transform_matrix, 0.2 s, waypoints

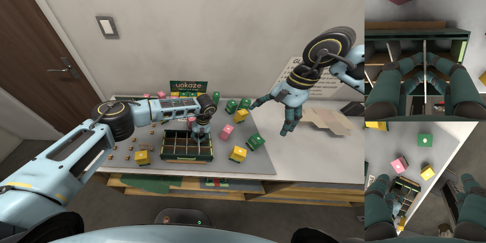R 434 -292 293, 0 0 -100, -87 -50 0, 112, tips 19 -66 131, 19 66 131, -19 66 131, -19 -66 131. L 471 -63 78, -2 2 -100, -1 -100 -2, 0, tips 19 5 130, 19 -7 130, -19 -6 131, -19 6 131. Base. Head 3 50. Camera 130 2 613, 64 4 -77, 5 -100 0
right matrix: 0.499 -0.867 0.000 0.434 -0.867 -0.499 0.001 -0.292 -0.001 -0.001 -1.000 0.293; gripper: 0.112; thumb: 0.019 -0.066 0.131; index: 0.019 0.066 0.131; middle: -0.019 0.066 0.131; ring: -0.019 -0.066 0.131
left matrix: 1.000 -0.013 -0.016 0.471 -0.013 -1.000 0.017 -0.063 -0.017 -0.016 -1.000 0.078; gripper: 0.000; thumb: 0.019 0.005 0.130; index: 0.019 -0.007 0.130; middle: -0.019 -0.006 0.131; ring: -0.019 0.006 0.131
base: 0.000 0.000 0.000
head: 0.053 0.874

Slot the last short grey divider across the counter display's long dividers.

right matrix: 0.490 -0.872 -0.004 0.434 -0.872 -0.490 0.010 -0.292 -0.011 -0.001 -1.000 0.293
left matrix: 1.000 -0.009 -0.013 0.471 -0.009 -1.000 0.014 -0.063 -0.013 -0.014 -1.000 0.049; thumb: 0.019 -0.020 0.113; index: 0.019 0.031 0.099; middle: -0.019 0.034 0.097; ring: -0.019 -0.031 0.099
head: 0.049 0.873
